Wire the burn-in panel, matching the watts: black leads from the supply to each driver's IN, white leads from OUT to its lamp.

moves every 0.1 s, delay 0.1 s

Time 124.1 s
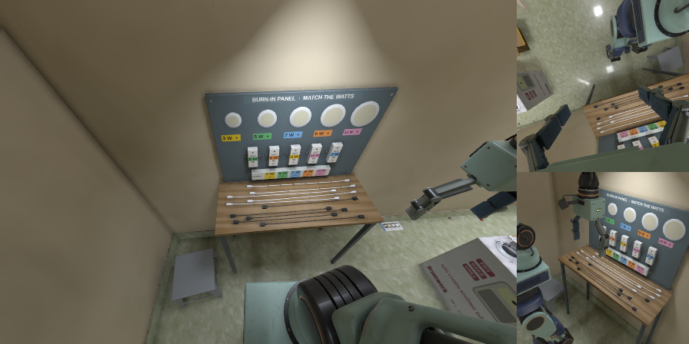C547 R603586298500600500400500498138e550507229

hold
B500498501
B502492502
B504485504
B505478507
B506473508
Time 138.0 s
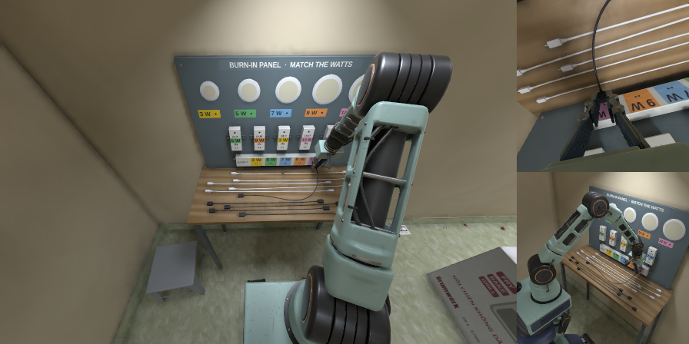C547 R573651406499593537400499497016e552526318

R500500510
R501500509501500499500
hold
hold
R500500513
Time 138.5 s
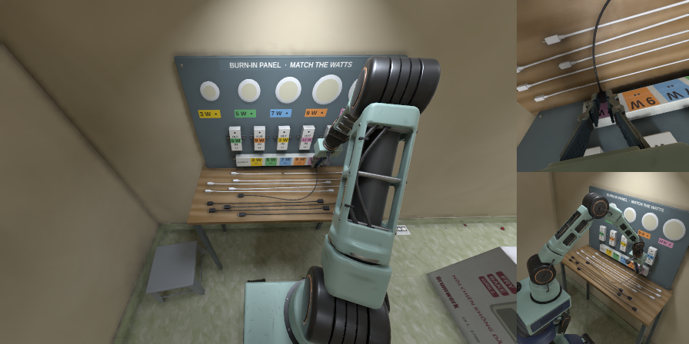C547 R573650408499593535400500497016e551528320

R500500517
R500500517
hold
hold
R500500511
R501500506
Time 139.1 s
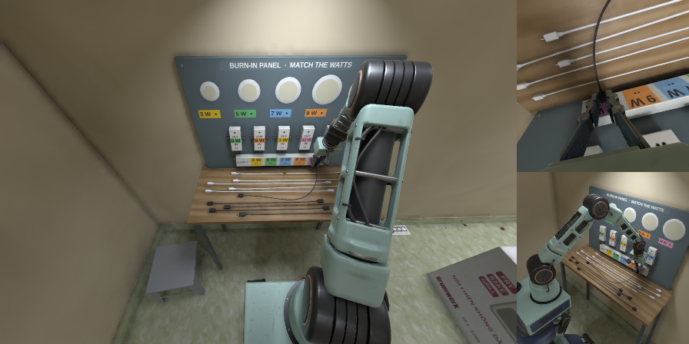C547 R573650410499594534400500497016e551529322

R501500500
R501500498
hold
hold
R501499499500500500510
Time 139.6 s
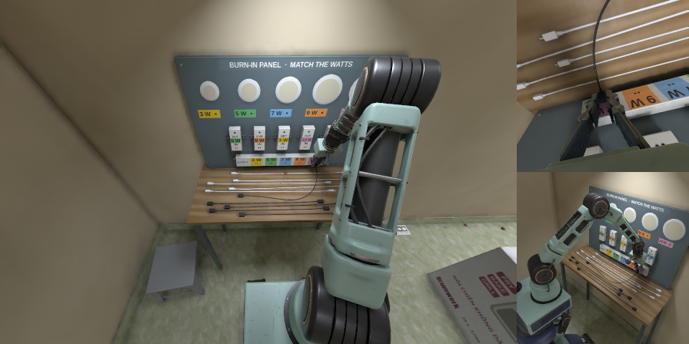C547 R573651408499593537400500497016e551528320

hold
hold
R499501500
R499499500
R500492496
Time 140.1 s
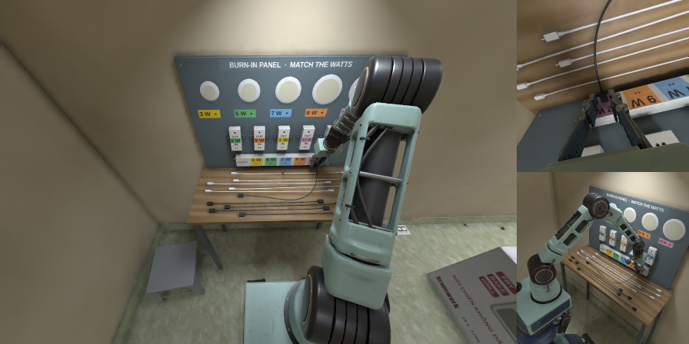C547 R573650408499593537400500497026e551528320

R500483492500501500500
R500477489500505500500
R500478487500509500500
R500482487500513500500
R500487487500516500500
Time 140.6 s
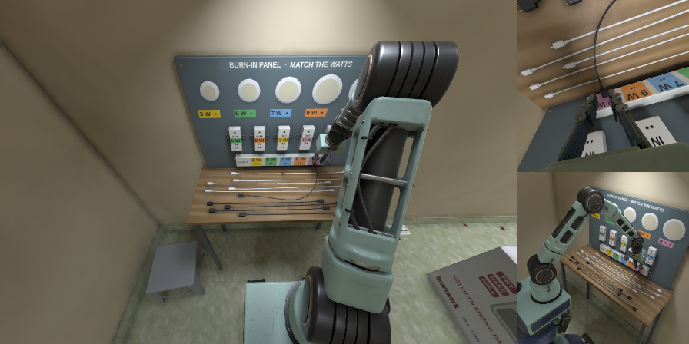C547 R573642404502593537400500505026e547521314

R499491487500518500500
R499494486500518500500
R500497484500518500500
R500500483500518499500
R500503482499519500500
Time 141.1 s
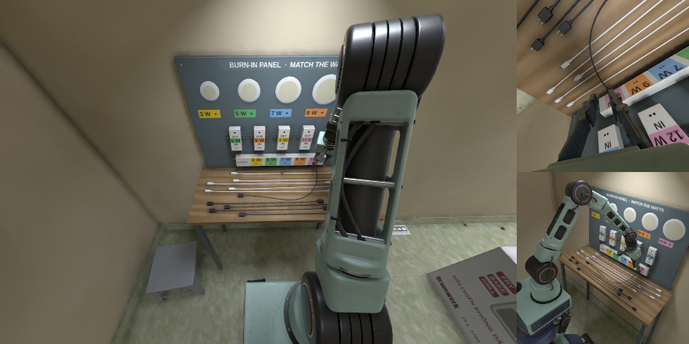C547 R573637396513593535407499537026e535516309

R500505481499519500500
R501508480499519500500
R500509480500518500500
R500509481500518499500
R500509481499519499500
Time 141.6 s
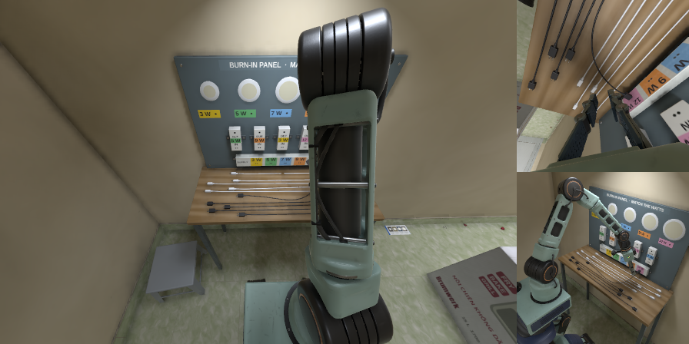C547 R573640385525593528426499567026e523517308

R499510482499519500500
R499511483500519500500
R499510484500518500500
R499510484499518500500
R500511484499519500500
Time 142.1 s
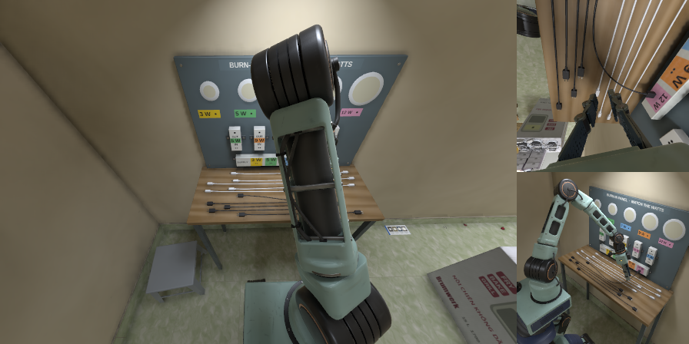C547 R573645375533593518454500589026e510521311

R499512484500519500500
R499512483500519500500
R499512483499518500500
R500511487500514500500
R501510490500510500500
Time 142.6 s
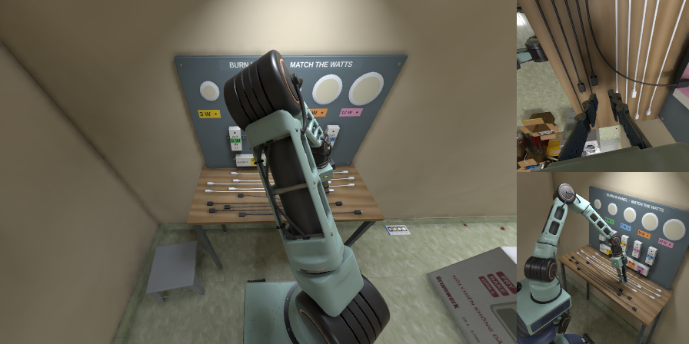C547 R572652366537593503491500600026e500530315

R501506494500505500500
hold
hold
hold
R504503501500499500492
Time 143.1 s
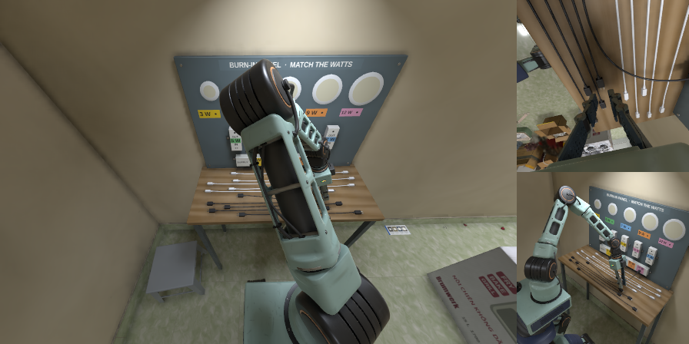C547 R573654363537593501498500600026e499531316

R509507501500499500481
R514512502
R516515503500499500485
R513515502
R506514501500499500500
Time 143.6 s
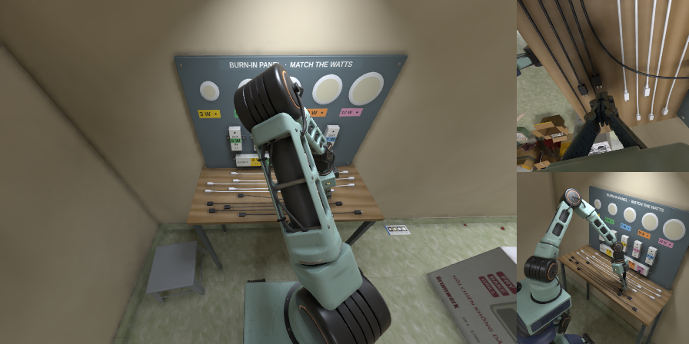C547 R579660364537593501496500600000e504534321

R502511500
R500508500500500500529
R500504498
R500501497
R497500498
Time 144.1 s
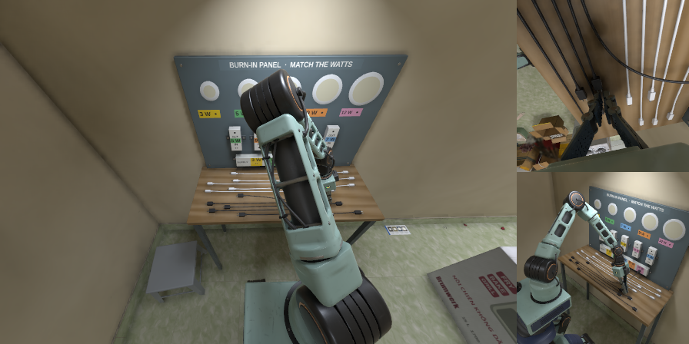C547 R580664364537593501496500600012e506536324

R493500499
R489500500
R486500499
R485500499e485502495
R486500499
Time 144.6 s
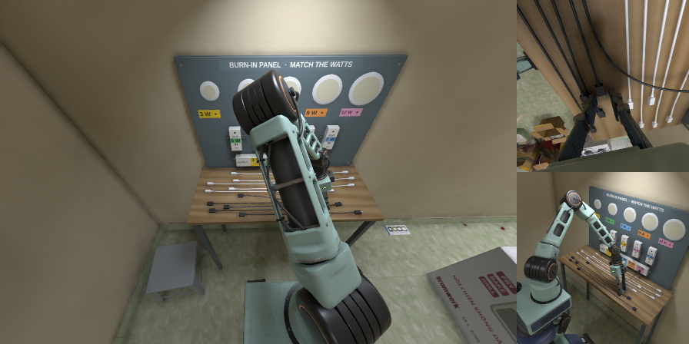C547 R574664364537593501496500600029e503536323

R488500500
R491500499
hold
R499500500
R500500501500500500479
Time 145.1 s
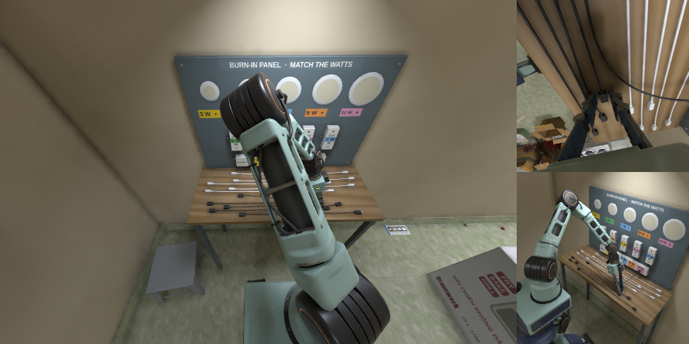C547 R570664363537593501496500600029e498537321

hold
R500500500
hold
hold
hold
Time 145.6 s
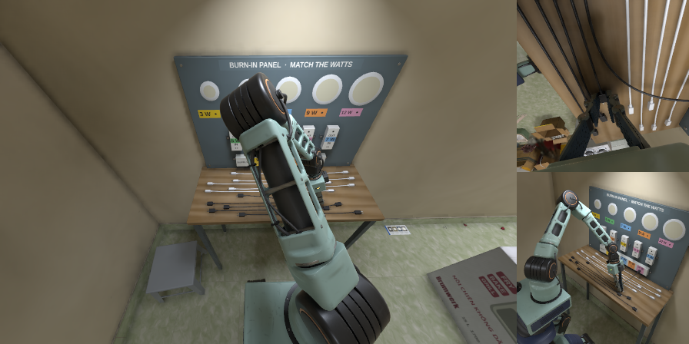C547 R570664363537593501496500600016e498537321

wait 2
R499493499
R497485498500499500500
R494478499500495500500
R490476500500491500500
R487476501500487500500
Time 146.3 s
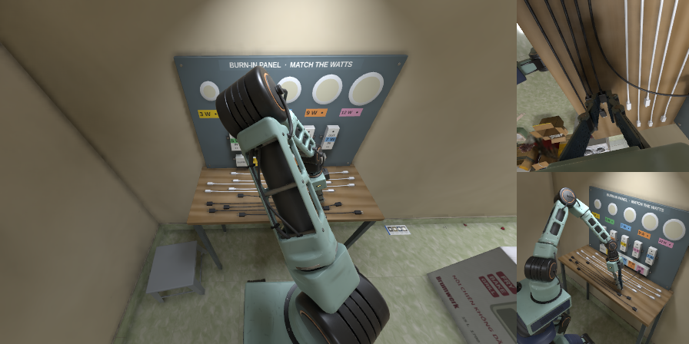C547 R568659363537593503492500600016e497532316

R484479503499484500500
R482481505500482500500
R481484507500482500500
R480487509500482500500
R478491511499482500500
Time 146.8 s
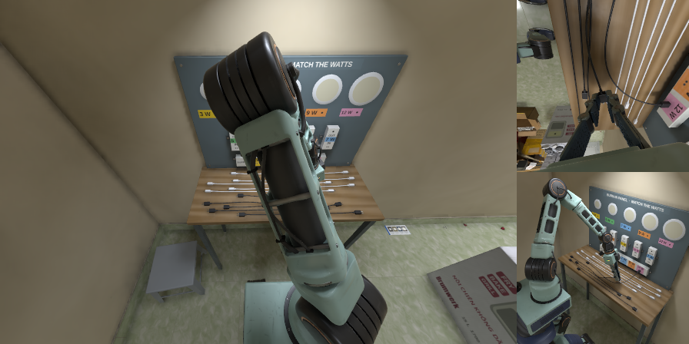C547 R559647365534593514463500593016e498521304

R475495513499482501500
R474497515500482501500
R474499516500482501500
R474501516500482501500
R473502517500482501500
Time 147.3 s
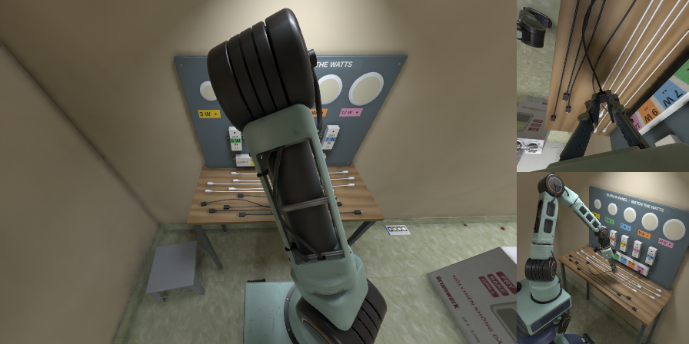C547 R546644372527593524433500574016e502517299

R473502518500482501500
R474503518500482500500
R475504518501482500500
R475505518501482500500
R476505519501482501500
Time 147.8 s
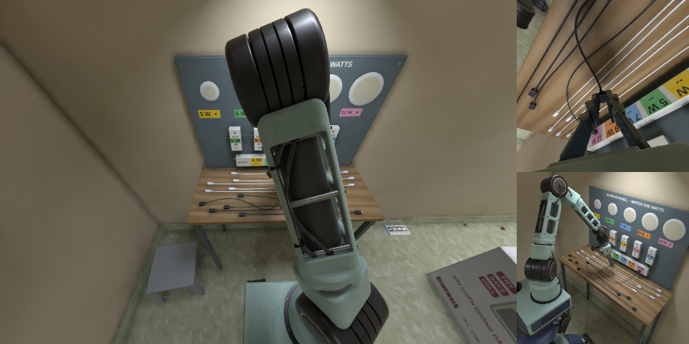C547 R532646382518593532412501547016e505517301

R478505517501482501500
R481504517501482500500
R484505516500482500500
R487506517500483501500
R490505518500485501500
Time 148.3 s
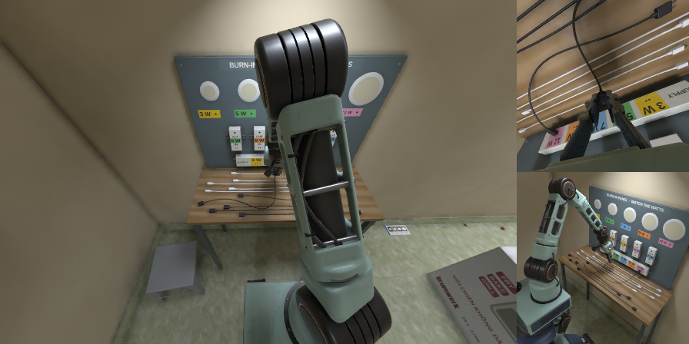C547 R520649392506593536401501515016e512518308

R493503518500489501500
R496502516500494500500
R499501513
R499499507
hold
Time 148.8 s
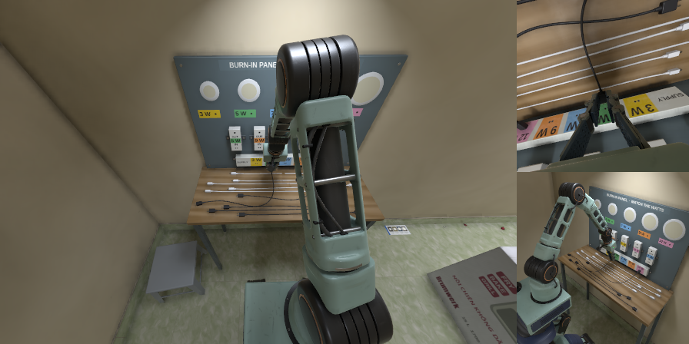C547 R517651401499593536400500497016e518522314

hold
hold
hold
R501501504
R501501507
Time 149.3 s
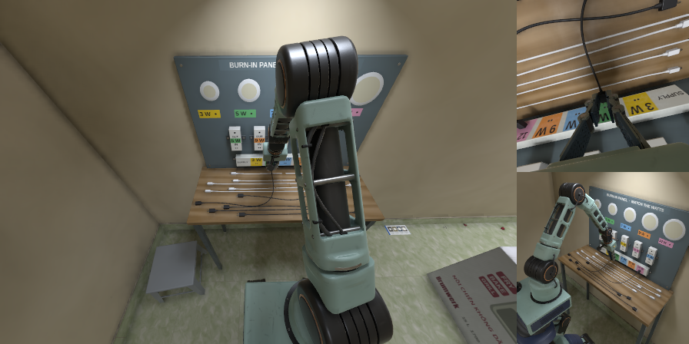C547 R517650401499593537400500497016e518522314

R500501509
R499500510
R500500510
R500500510
R500500509
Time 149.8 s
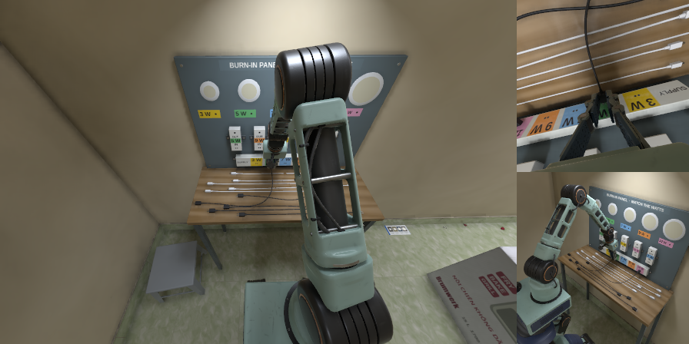C547 R517651406499593536400500497016e518524317

R500501507502500500500
hold
hold
R500500510
R500500513
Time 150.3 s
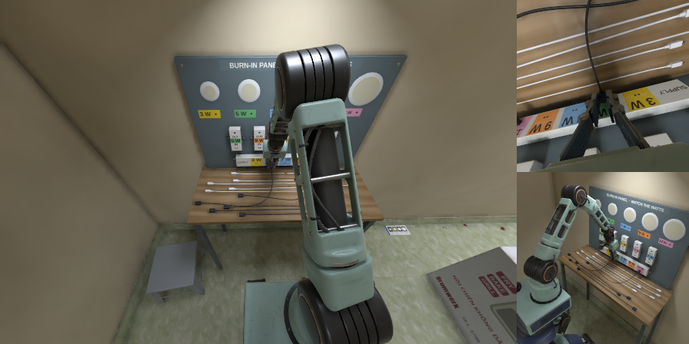C547 R517651406499593536400500497016e518525318

R500501516
R500501517
R500501515
hold
hold
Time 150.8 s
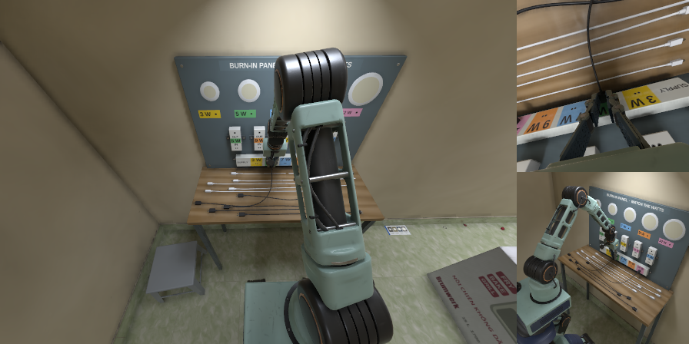C546 R517650408499594534400500497016e518526320

R500501512
R500501506
R500501499
R500501498
hold
hold
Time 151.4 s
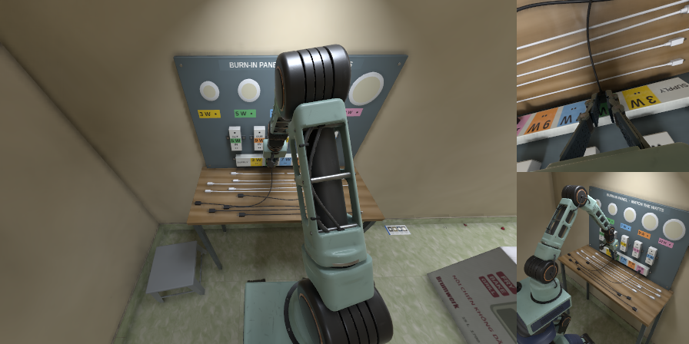C547 R517651407499593537400500497016e518525317

R500500499500500500510
hold
hold
hold
R500495498
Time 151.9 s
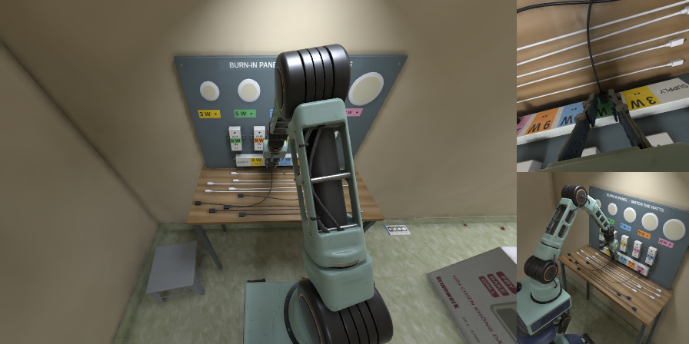C547 R517651407499593537400500497026e518525317

R501487495
R504481491500502500500
R508479488500506500500
R514481487500510500500
R519487487500514500500
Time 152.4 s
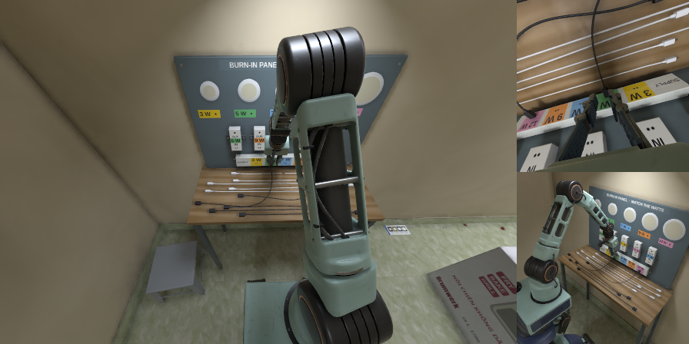C547 R520641402502593538400500506026e518518309

R523492487499517500500
R525494487499518500500
R527496486500518500500
R529498486500517500500
R532500484499517499500
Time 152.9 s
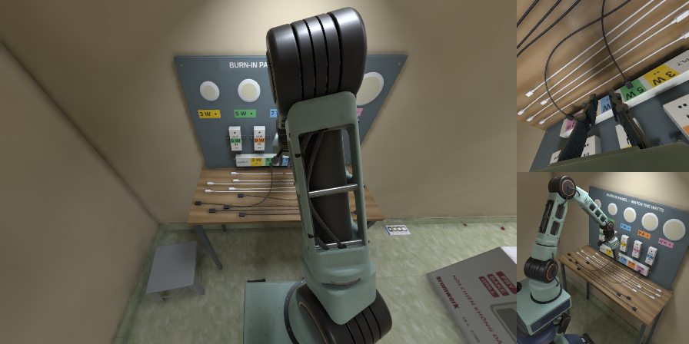C547 R533638395512593535406499535026e514516305

R533502482499518499500
R535504480500518500500
R538506478500518500500
R540507478499518500500
R538509479499518500500
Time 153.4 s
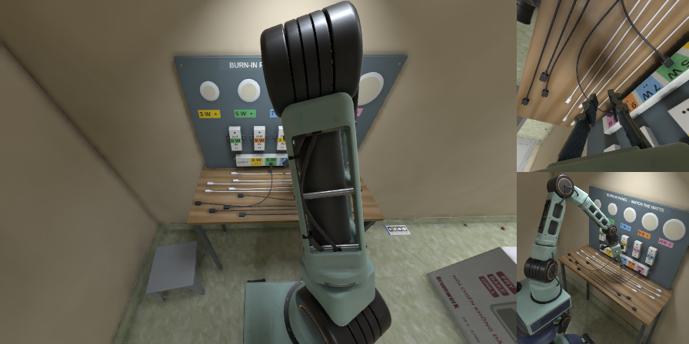C547 R552640384523593528423499564026e513515303

R538510478500518499500
R536510478500518499500
R533510479500518499500
R532511480500518500500
R531511480500518500500
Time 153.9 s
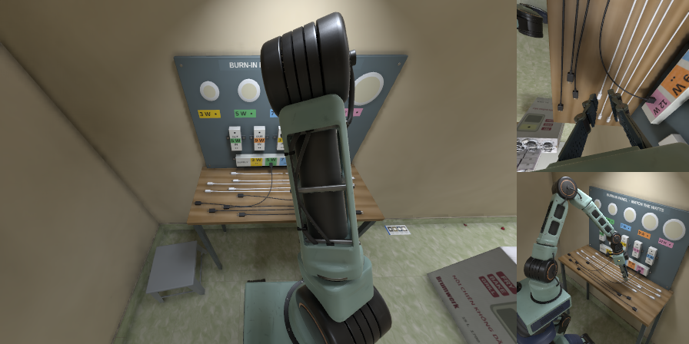C547 R572646372532593519450500586026e514518307

R530512481499517499500
R528513481499517499500
R527512481500518499500
R524511482500516500500
R517509487500512500500
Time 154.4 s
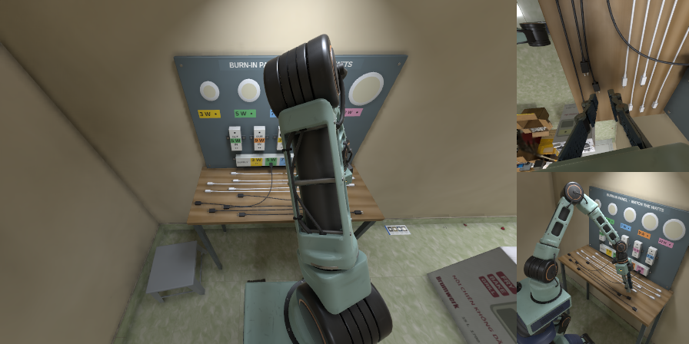C547 R588652361537593507481500598026e516524315

R511506492500507500500
R504502497500503499500
hold
hold
hold
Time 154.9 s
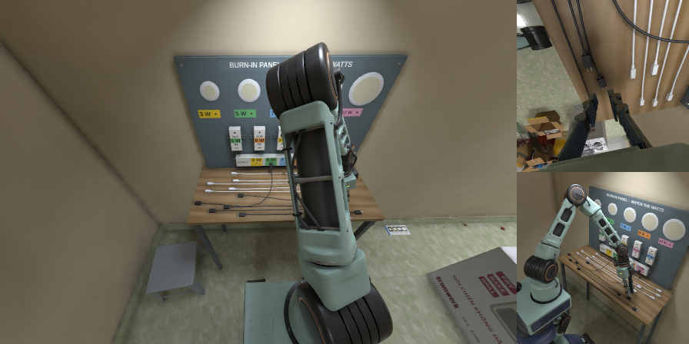C547 R592654358537593503491500600026e517526319

R498505500500498500500
R495511501500496500500
R494516501500494500500
R494518501500494500500
R496517501
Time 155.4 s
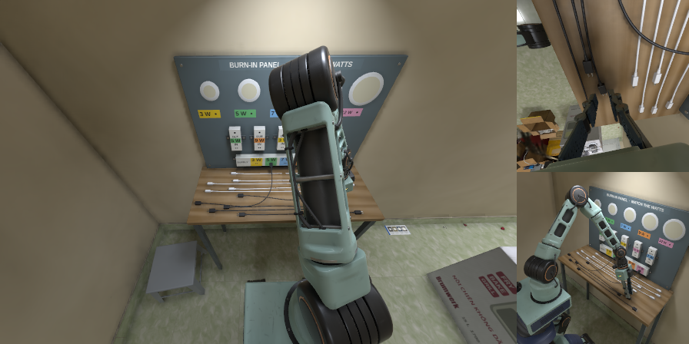C547 R590660359537593506484500599026e518527320

R498514500
R499508500
R500502500
hold
R500499500500499501482
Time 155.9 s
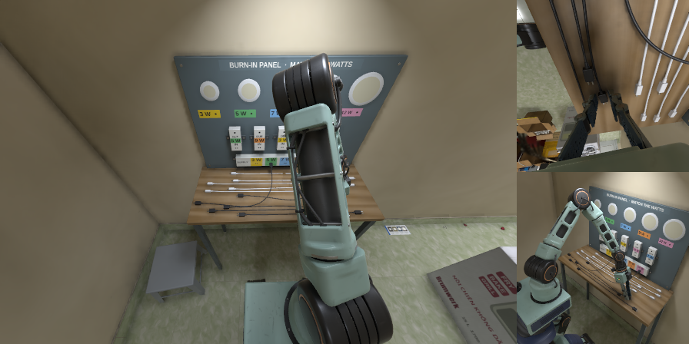C547 R589664359537593506483500598026e519530323

R500500500
R500500500500500500500
hold
R500500500
hold
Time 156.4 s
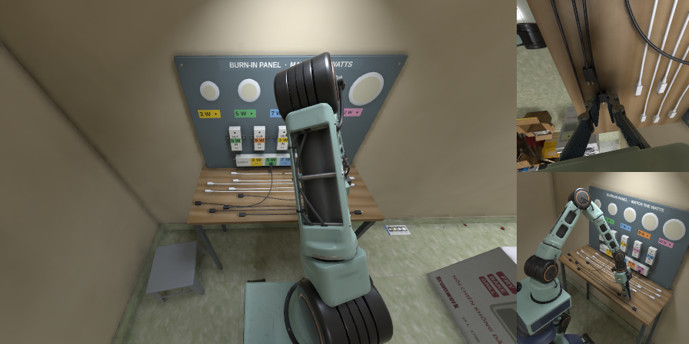C547 R589664359537593506482500598016e520530323

hold
hold
R499493501
R497485503
R494478505500496500500
R491475507500491500500
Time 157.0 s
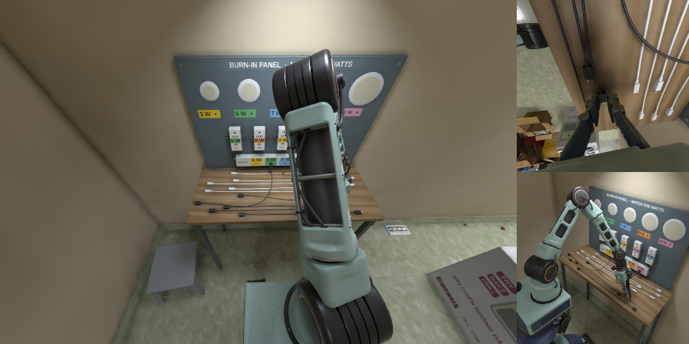C547 R588660360536593507481500598016e518526319

R489475508500486500500
R487478509500483500500
R485481510500482500500
R483483512500482500500
R482485514500482500500
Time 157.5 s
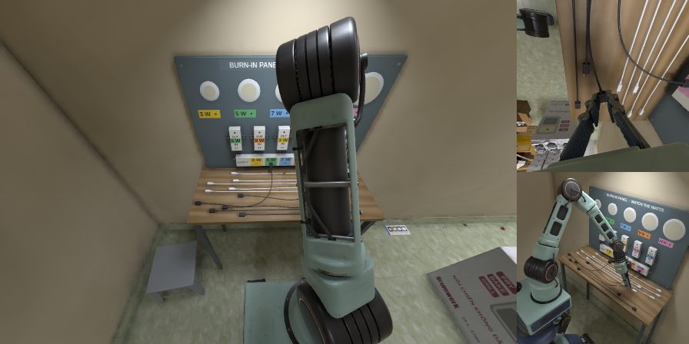C547 R582649364534593516457500590016e519518309

R481487515500482500500
R479490516500482500500
R478492517501482500500
R478494519501481500500
R480497519500481500500
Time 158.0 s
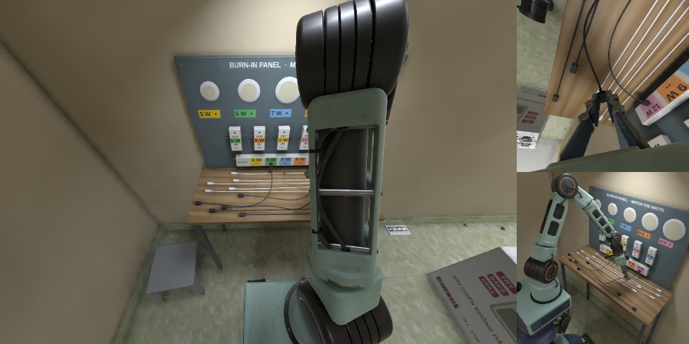C547 R571642372527593527429500570016e522513302

R482500519500482500500
R482503520501482500500
R484506521501482501500
R485509522500482501500
R487511522500482501500
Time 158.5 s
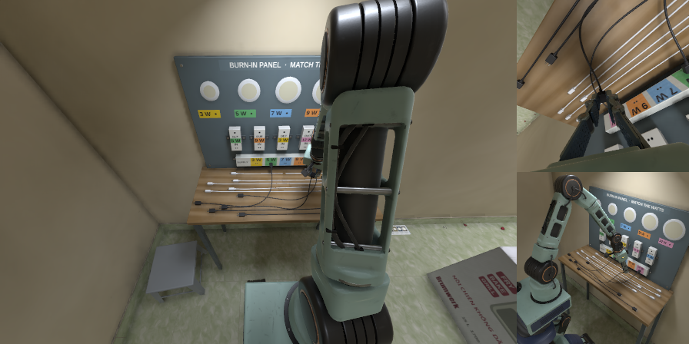C547 R561643384516592535409500541016e530513303

R487512521500482500500
R489511520500482500500
R492510518500482501500
R495509518500485501500
R498506518500489501500
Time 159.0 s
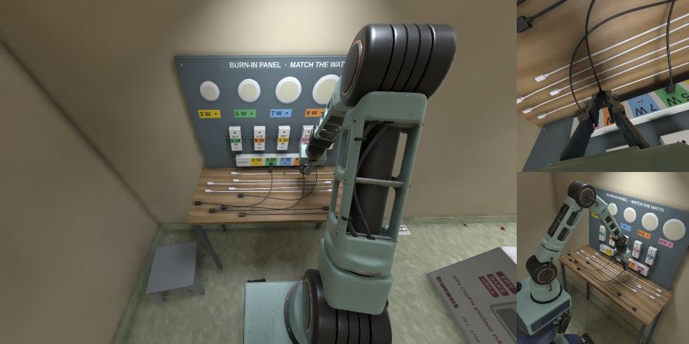C547 R555649395503593537400500508016e542519311

R498503516
R499501513500498500500
R500500507e494503505
Re494500502
R500499500
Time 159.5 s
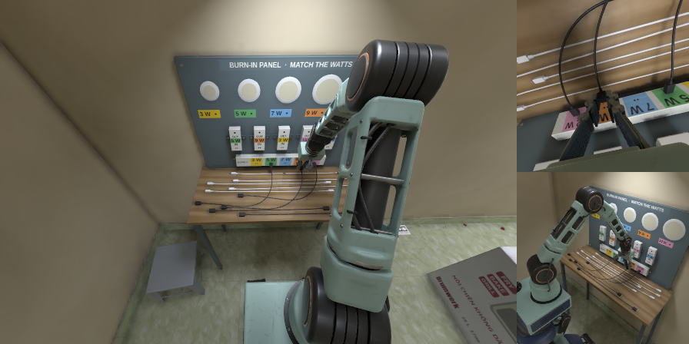C547 R554651402499593537400500497016e545523316

hold
hold
R500500503
R501499507
R501500509
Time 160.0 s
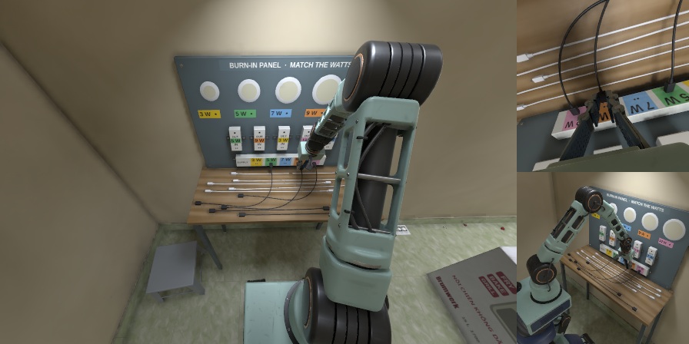C547 R554651403499593537400500497016e545523316

R500500510
R500500510
R500500509
R500500508
hold
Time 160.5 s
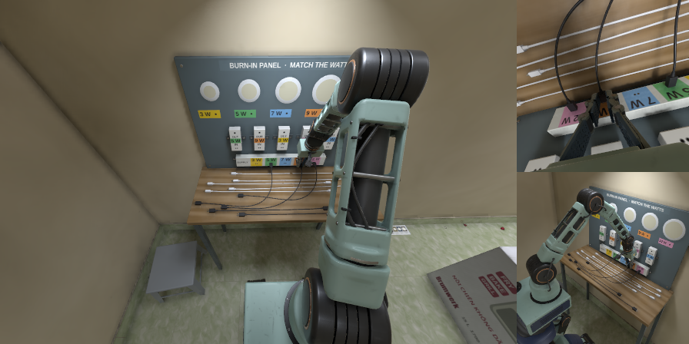C547 R554650407499593536400500497016e544525319

hold
R500500512
R500500517
R499501516
R500501513
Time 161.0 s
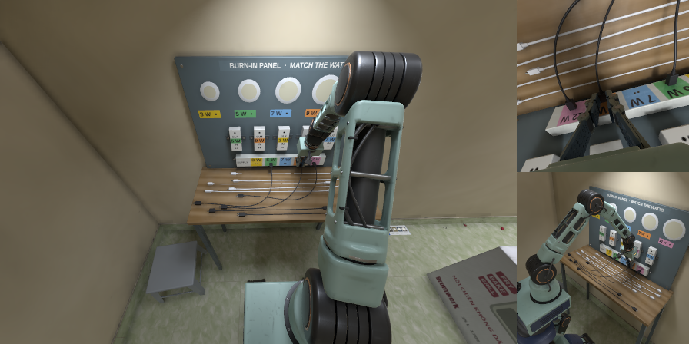C547 R554650409499594534400500497016e544526321

hold
R500501511
R500501505
R500500499
R500500498
R500500498
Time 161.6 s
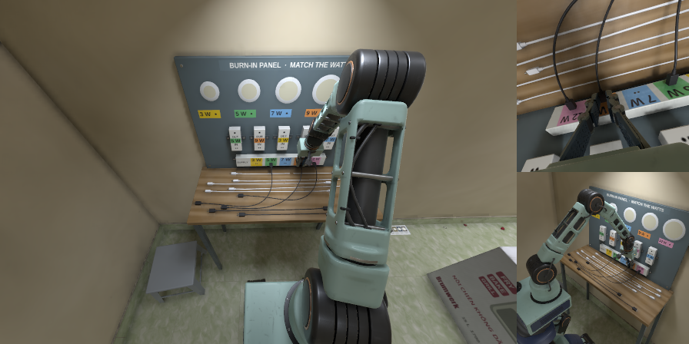C547 R554650408499593537400500497016e544525319

hold
hold
R500500498499500500510
hold
hold
hold
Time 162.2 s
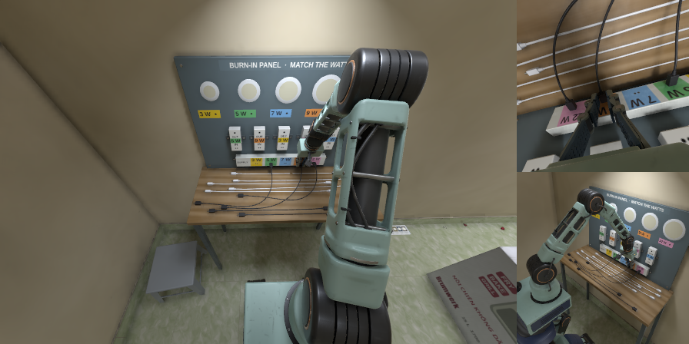C547 R554651408499593537400500497022e544525319

R500495498
R500487495
R497481490500499500500
R490478486500495500500
R480480483500490500500
